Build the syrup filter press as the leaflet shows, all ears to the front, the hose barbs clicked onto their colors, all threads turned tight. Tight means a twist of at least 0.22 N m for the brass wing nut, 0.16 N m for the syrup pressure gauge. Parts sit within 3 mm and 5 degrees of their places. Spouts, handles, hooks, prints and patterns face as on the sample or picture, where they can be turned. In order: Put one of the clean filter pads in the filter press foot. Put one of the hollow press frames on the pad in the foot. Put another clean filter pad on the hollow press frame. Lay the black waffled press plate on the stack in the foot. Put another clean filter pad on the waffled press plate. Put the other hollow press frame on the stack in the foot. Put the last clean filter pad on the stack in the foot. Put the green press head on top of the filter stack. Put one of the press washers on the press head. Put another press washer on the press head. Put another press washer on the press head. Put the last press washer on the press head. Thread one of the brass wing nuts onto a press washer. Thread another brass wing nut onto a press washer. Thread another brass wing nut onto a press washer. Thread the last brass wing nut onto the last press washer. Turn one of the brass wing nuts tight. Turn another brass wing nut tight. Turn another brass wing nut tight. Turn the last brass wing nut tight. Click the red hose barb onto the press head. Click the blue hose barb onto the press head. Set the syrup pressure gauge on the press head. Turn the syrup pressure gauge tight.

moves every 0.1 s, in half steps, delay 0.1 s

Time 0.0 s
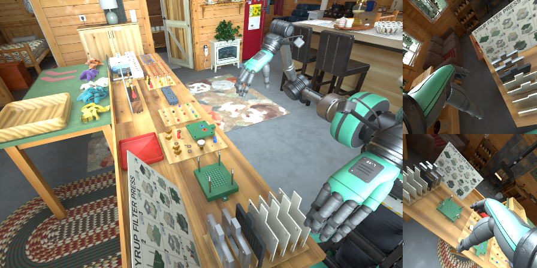C536 R549589438500600500412500453096t515488623i521606624m504606625r487607622l472604602e607609482 L563600314500600500588499548096t515512623i521394624m504394625r487393622l472396602e641578266

hold
R502496500 L502496500
R502488502e493496497 L502486502e494502501
R502476502e489488498 L502474502e493500504
R502466502e491476498 L502466502e495490505
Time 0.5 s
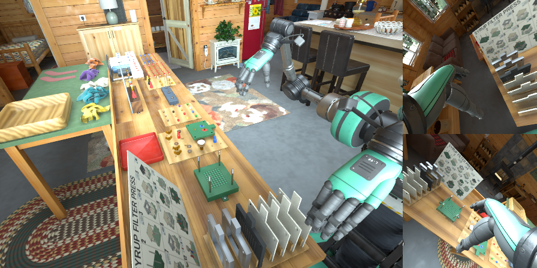C536 R549586438500600500412500453096t515488623i521606624m504606625r487607622l472604602e606607481 L564597314500600500588500548096t515512623i521394624m504394625r487393622l472396602e640578267

R502460502500500500500e491470498 L502462500e495486507
R502456500e491466498 L502456502e496480509
R502462500e496466499 L500462500e497480507
R500462500500500502500e502464502 L500462500498500502500e502474508
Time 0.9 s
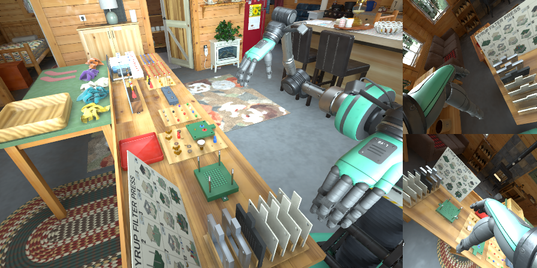C536 R550578439500600500412500453096t515488623i521606624m504606625r487607622l472604602e604600480 L564588314500600500588500548096t515512623i521394624m504394625r487393622l472396602e639574269

R500468500e505466503 L500468500e503474505
R500470500e502468502 L500472500500500500500e501476506
R500468500e502466502 L500468500e501474506
R500462500e502462502 L500462500e502472508
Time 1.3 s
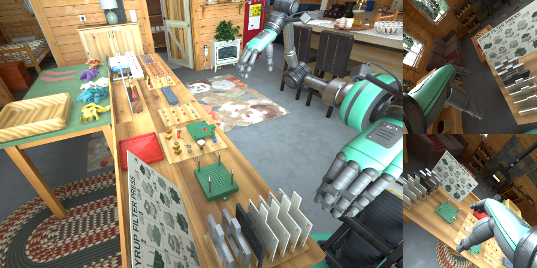C536 R550570439499600500412499453096t515488623i521606624m504606625r487607622l472604602e604592481 L564581314500600500588500548096t515512623i521394624m504394625r487393622l472396602e640568270

R500466500e502464502 L500466500e501472506
R500468500e504464501 L502470500e503474505
R500468498e505464503 L500468500e503474503
R500464498e502462502 L500464498e501472506
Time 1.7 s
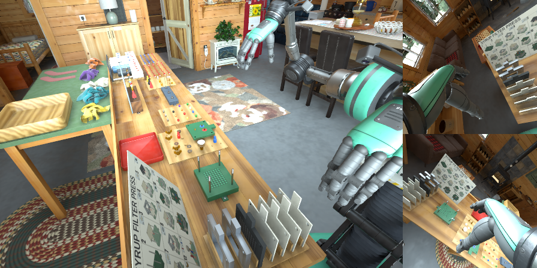C536 R550563439499600500412499453096t515488623i521606624m504606625r487607622l472604602e605584481 L564573314500600500588500548096t515512623i521394624m504394625r487393622l472396602e640562272

R500460500e502460502 L500460498e502468508
R500466500e502464502 L500468500e499472506
R500468500e502466502 L500468500e499474506
R500464500500500500500e502462502 L500464500e499470506
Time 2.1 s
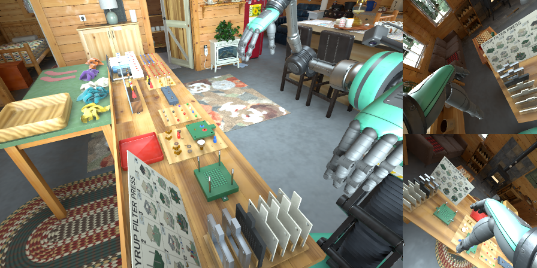C536 R550555439499600500412499453096t515488623i521606624m504606625r487607622l472604602e606576482 L564565314500600500588500548096t515512623i521394624m504394625r487393622l472396602e641556273

R500462498e500460500 L500464500e499470506
R500460498e500460500 L500462500e499470506
R500466500e502464502 L500468498e501470504
R500466500e502464502 L500466498e499470504
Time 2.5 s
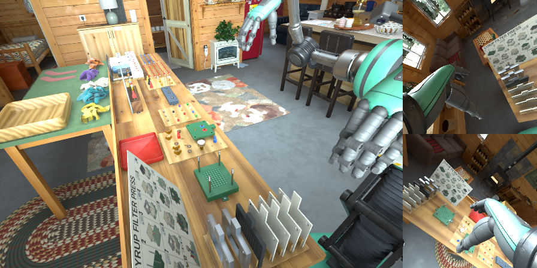C536 R549547438499600500412499453096t515488623i521606624m504606625r487607622l472604602e606567482 L564558314500600500588500548096t515512623i521394624m504394625r487393622l472396602e641549274

R500458500e502458502 L500460500e497468507
R500458500e500456500 L500458500e495468507
R500460500e500456500 L500460500502500498500e495470507
R500458498e500456500 L498460500e495470507
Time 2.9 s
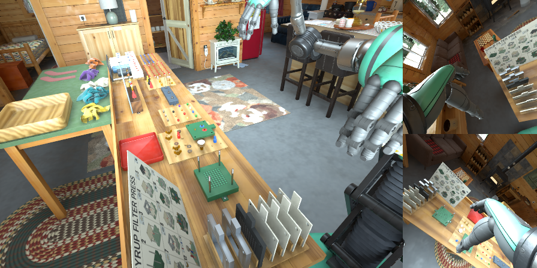C536 R549538438499600500412499453096t515488623i521606624m504606625r487607622l472604602e606558482 L564549314500600500588500548096t515512623i521394624m504394625r487393622l472396602e640543276

R500462498e500460500 L498464498e495474505
R500472500e500470500 L500472498e497480503
R500482500e498482498 L500482500e495492503
R500492500500500498500e495492497 L500492500e493506506
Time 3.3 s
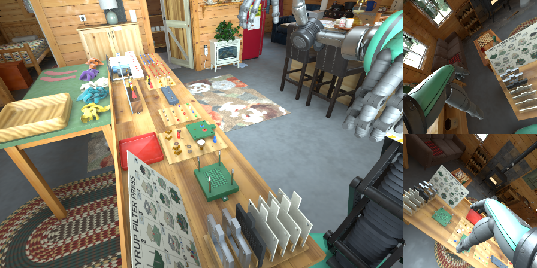C536 R549532438499600500412499453096t515488623i521606624m504606625r487607622l472604602e606552482 L563542314501600501588499548096t515512623i521394624m504394625r487393622l472396602e639538277

Re493496495
hold
R500496500
hold
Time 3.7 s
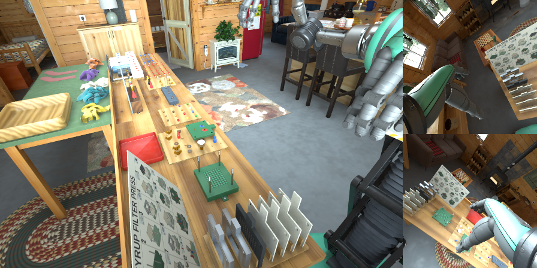C536 R549531438500600500412500453096t515488623i521606624m504606625r487607622l472604602e605552481 L563542314501600501588499548096t515512623i521394624m504394625r487393622l472396602e638539277

hold
B502497497
B506489491
B511478482
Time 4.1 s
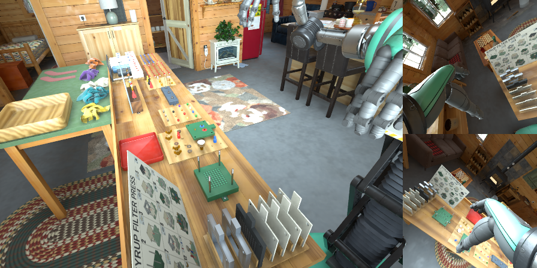C536 R550531440500600500411500454096t515488623i521606624m504606625r487607622l472604602e605552483 L562542315500600501588499547096t515512623i521394624m504394625r487393622l472396602e635539279

R490504508500500500500 B515467474
B520459466
B523452460
B525446456
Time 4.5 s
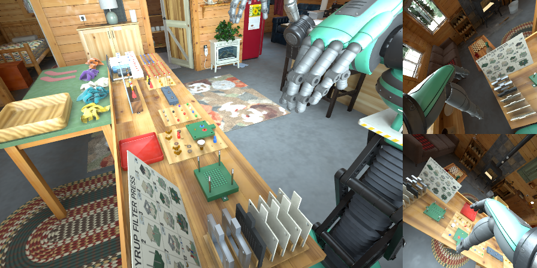C536 R541531464500600500407500463096t515488623i521606624m504606625r487607622l472604602e601552500 L541542338501600501593499538096t515512623i521394624m504394625r487393622l472396602e612539294

B526442454
B527441452
B527442452
B526444454
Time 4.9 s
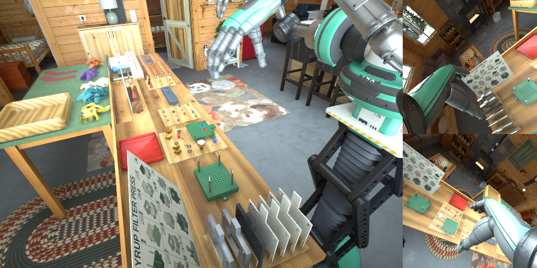C536 R533531499500600500403500477096t515488623i521606624m504606625r487607622l472604602e598552527 L515542375501600500597499524096t515512623i521394624m504394625r487393622l472396602e579539321

B524448457
B522454462
B519462469
B514471476
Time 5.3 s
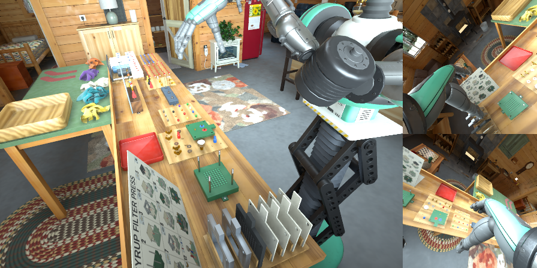C536 R530532530500600500401500488096t515488623i521606624m504606625r487607622l472604602e599552548 L498542408501600500599499513096t515512623i521394624m504394625r487393622l472396602e556539346

B509481484
B504491493
hold
hold
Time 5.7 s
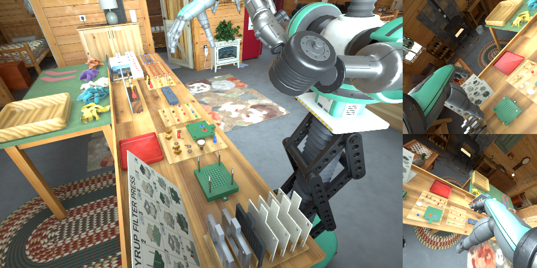C536 R531532537500600500400500491096t515488623i521606624m504606625r487607622l472604602e600552554 L495542416501600500600499510096t515512623i521394624m504394625r487393622l472396602e551539353

hold
hold
R495502507
hold
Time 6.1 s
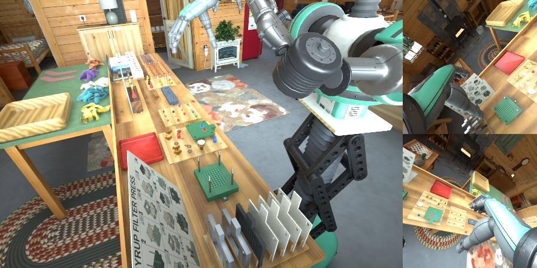C536 R531531535500600500400500491096t515488623i521606624m504606625r487607622l472604602e600552553 L496542415501600500600499510096t515512623i521394624m504394625r487393622l472396602e551539353

hold
hold
hold
hold
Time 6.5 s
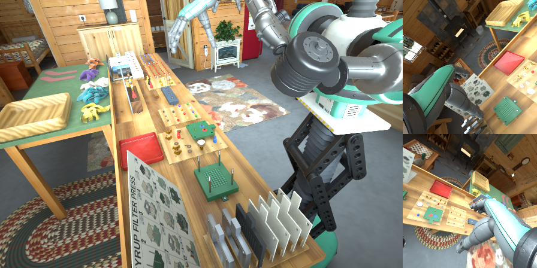C536 R531531536500600500400500491096t515488623i521606624m504606625r487607622l472604602e600552554 L496542415501600500600499510096t515512623i521394624m504394625r487393622l472396602e551539353

hold
Li501500500m501500500r500516501l500505502
Li502500500r500544493l502529507
Li502500500m502500500r502562465l506558491
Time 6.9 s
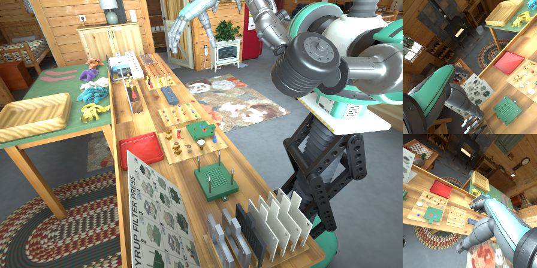C536 R531531536500600500400500491096t515488623i521606624m504606625r487607622l472604602e600552554 L496542416501600500600499510096t515512623i522395624m505394625r487414622l472406606e551539353

Lr503547448l507558463
Lr502519458l505532455
Lr501503482
Ll500499487
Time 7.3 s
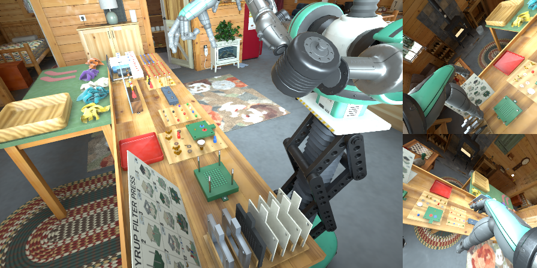C536 R531531536500600500400500491096t515488623i521606624m504606625r487607622l472604602e600552554 L496542415501600500600499510096t515512623i523394624m506394625r490460571l479462565e551539353

Lr500500498
Lr500500495l500500497
Lr500499496
Re496502499 Lr500500498
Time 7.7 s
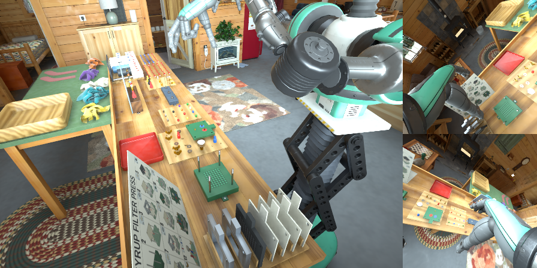C536 R531531536500600500400500491096t515488623i521606624m504606625r487607622l472604602e600552554 L496542415501600500600499510096t515512623i523394624m506394625r490460567l478461560e551539353

R499506496 L503502497500502500500t500496501i501507501m500504500
R495522485496498499500 L510510492498510502500t500491501i501513501m500509500e505504478
R487544470493498495500 L519524484495522505500t500489501i500514501m500512500e510518461
R480562457490496492500e493538495 L529532475493532506500t500487500i500512500m500512500e516532443
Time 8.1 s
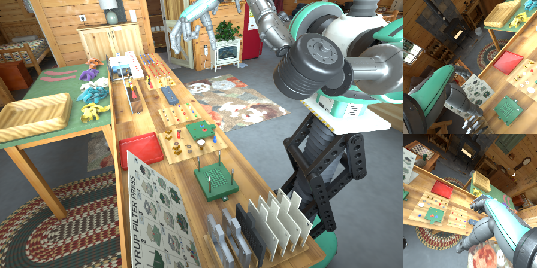C536 R530537533501600497401501490096t515488623i521606624m504606625r487607622l472604602e599556553 L498545414499600498600501502084t515504624i524407626m506402625r490460567l478461560e552541348

R478570447488496492500 L538538467492542508500t500488500i500511500m500512500
R477576444486496493500 L547548461490550510500t500488500i500511500m500512500
R478580446486496491500 L552554456490554510500t500487500i500511500m500512500
R478580446486496491500 L556556455490556508500t500488500i500512500m500512500
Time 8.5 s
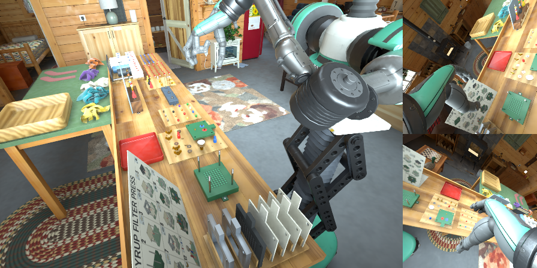C536 R525553521508599488401507486096t515488623i521606624m504606625r487607622l472604602e598565552 L507555406490599493594507466054t515489624i524421626m506418625r490460567l478461560e560551331

R478580446486496493500 L556558455488558509500t500490500i500512500m500512500
R476580448486496493500 L554558455488558511500t500491500i500512500m500512500
R476578448486496493500 L554558455488558511500t500491500i500506500m500511500
R476580448488496492500 L553558453490558510500t500491500i500504500m500505500
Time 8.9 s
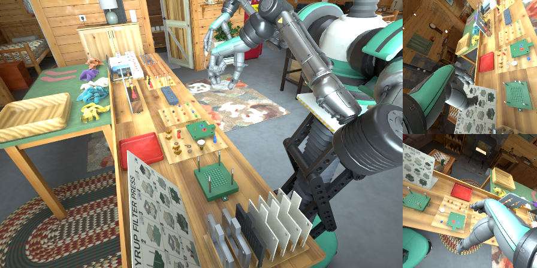C536 R520571508515597479402511482096t515488623i521606624m504606625r487607622l472604602e599571550 L519568396478597491570509429027t515476624i524435626m506433625r490460567l478461560e577561314

R478580446488496492500 L553560453490558508500t500497500m500504500
R478580446486496493500 L553560453490558508500t500496500e610492443
R476580446486496493500 L551562454492558508500t500495499i499504499m500504499r500500499
R476580448486498493500 L551562452493558508500t500499500i500501500m500501500
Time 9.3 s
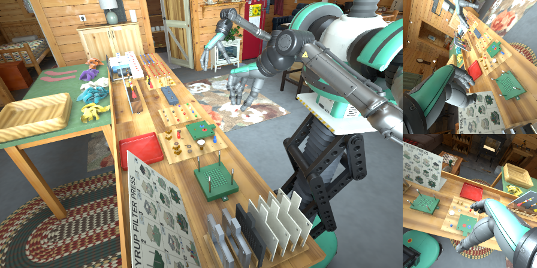C536 R516588496522593470404516477096t515488623i521606624m504606625r487607622l472604602e599573549 L531581386468594496532507406018t515470624i524437626m506437625r490460566l478461560e600560302

R474580448486498493500 L551564452495558505500t500499500
R474580448486496493500e474524485 L549564452495558503500
R474580446486496493500e470542476 L547564453497558503500i500499500
R474580446486496493500 L545564453498556502500
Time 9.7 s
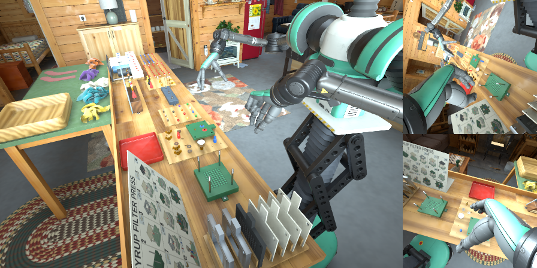C536 R511606484529588461406520473096t515488623i521606624m504606625r487607622l472604602e594579546 L542594377464593508489504401017t515469624i524437626m506437625r490460566l478461560e618552298

R474580446488496492500 L545566453498556500500
R474580446488498492500 L545566453498556500500
R476580446486498493500 L545568453500556500500
R476580446486496493500 L545568455500556498500
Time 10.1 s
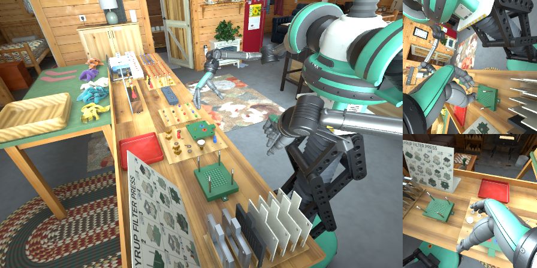C536 R506624472536581454408523468096t515488623i521606624m504606625r487607622l472604602e587590537 L552609368469592522450503414017t515469624i524437626m506437625r490460566l478461560e622549298

R476580446487496495500 L545566455500556498500
R476580446489496494500 L543566456500556498500
R476580446488496492500 L542564458498554498500
R476578448488498492500 L539558463498550500500
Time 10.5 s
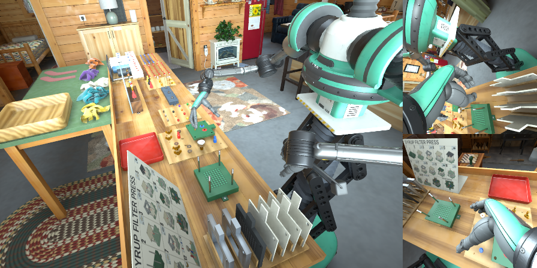C536 R501641460543574448411525462096t515488623i521606624m504606625r487607622l472604602e581600524 L562623359480592533419504441017t515469624i524437626m506437625r490460566l478461560e620553298

R479572451489498494500 L532550468498542500500
R483558461491498496500 L523538476498530498500
R488540474493498497500 L517524484498520498500
R495520489 L508512492
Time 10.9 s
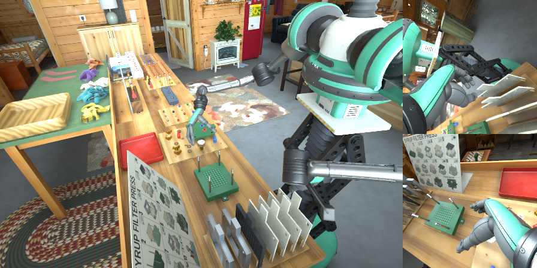C536 R498654451547568443413526458096t515488623i521606624m504606625r487607622l472604602e575604513 L568631354489593536407504463017t515469624i524437626m506437625r490460566l478461560e619557298

hold
hold
L500498500500502500500
hold
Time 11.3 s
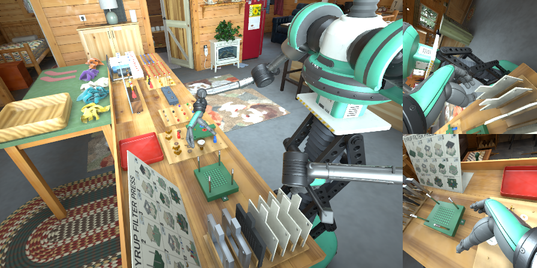C536 R498655450547568443413526458096t515488623i521606624m504606625r487607622l472604602e575605513 L569632353489593536407503464017t515469624i524437626m506437625r490460566l478461560e619558298

L498500500500500500500
hold
hold
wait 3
R498498500
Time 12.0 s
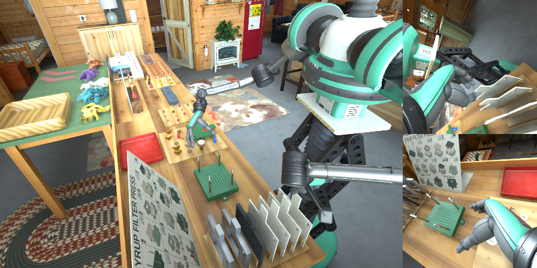C536 R498655450547568443413526458096t515488623i521606624m504606625r487607622l472604602e575605513 L569632354489593536407503464017t515469624i524437626m506437625r490460566l478461560e618558298

hold
hold
L506516499
L512534497500500498500
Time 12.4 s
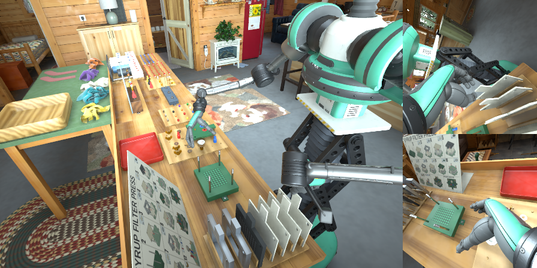C536 R497655450547568443413526458096t515488623i521606624m504606625r487607622l472604602e575605513 L569633353489593536407503464017t515469624i524437626m506437625r490460566l478461560e618558298

L510542498
L504538499
L500524500
hold
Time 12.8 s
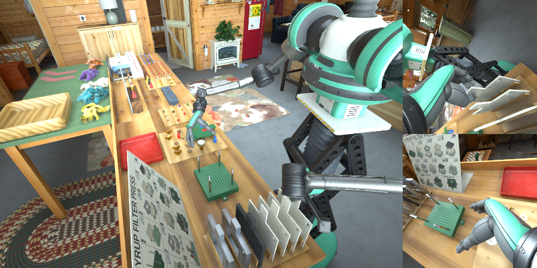C536 R497655450547568443413526458096t515488623i521606624m504606625r487607622l472604602e575605513 L570641353490593536407504464017t515469624i524437626m506437625r490460566l478461560e618561299

hold
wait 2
Lt500497500i500504500m500503500
Lt500495500i500506500m500505500
Li500506500m500505500
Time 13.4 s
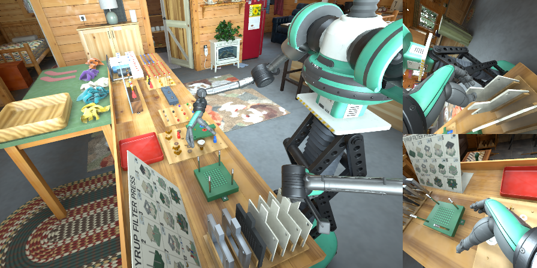C536 R497655450547568443413526458096t515488623i521606624m504606625r487607622l472604602e575605513 L570641353490593536407504464014t515468624i524439626m506439626r490460566l478461560e618561299

Lt500496500i500506500m500505500
Lt500496500i500506500m500505500
Lt500496500i500506500m500505500
Lt500495500m500505500
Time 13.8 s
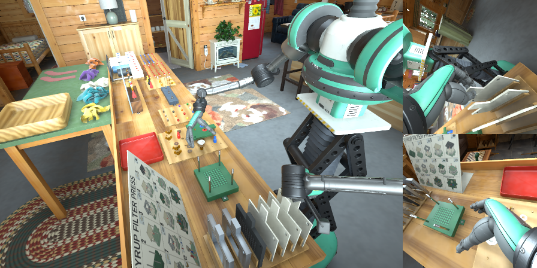C536 R497655450547568443413526458096t515488623i521606624m504606625r487607622l472604602e575605513 L570641353490593536407504464003t515463625i524446626m506445626r490460566l478461560e618561299

Lt502481492i497510495m500508495r500500499l501499499
Lt505463479i495519490m499516489r500500497l501500497
Lt508452465i493526484m498523483l501500497
Lt508454467r500500497l501500497
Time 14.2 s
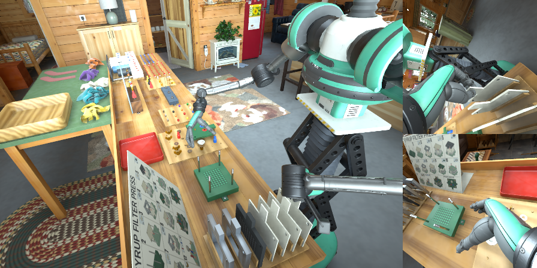C536 R497655450547568443413526458096t515488623i521606624m504606625r487607622l472604602e575605513 L570641353490593536407504464000t515460624i522447626m506447625r490460564l479461558e618561299

L500496502i494527484m499524484r500500497l501500497
L500476502r500500497
L500452500r500500497l500500498
L497432505
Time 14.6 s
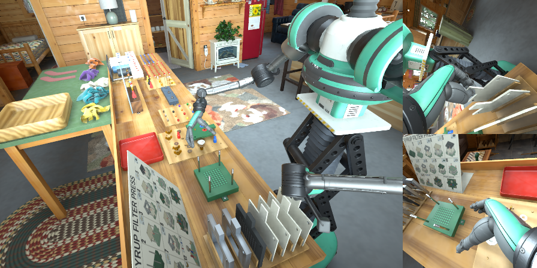C536 R497655450547568443413526458096t515488623i521606624m504606625r487607622l472604602e575605513 L570637353490593536407504464000t515459623i524448626m506447625r490460560l479461555e618559298

L493420516r500499497l500499498
L486422538
L478430558
L472434570r499499499l500499499
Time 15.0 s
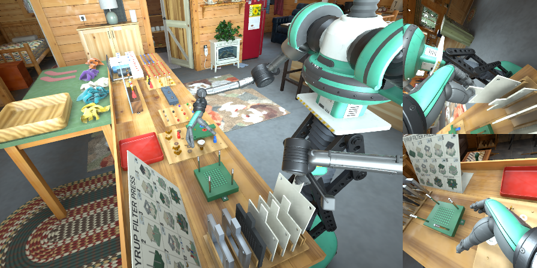C536 R497655450547568443413526458096t515488623i521606624m504606625r487607622l472604602e575605513 L568621359490593536407504464000t515459623i524448626m506447625r491459557l479460552e617558298

L471436572500500502500e451534511
L467442575499500506500
L461452576496500511500r500499499l500499499
L456472577492502520500
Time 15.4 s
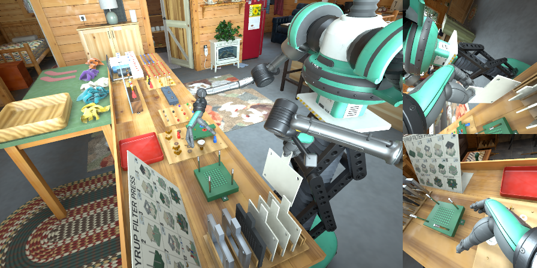C536 R497655450547568443413526458096t515488623i521606624m504606625r487607622l472604602e575604512 L561608375487593535407501464000t515459623i524448626m506447625r490459557l478459552e604567302

L448488579488502531500
L441506576484502538500
L440520573483504543500
L444530570481504545500
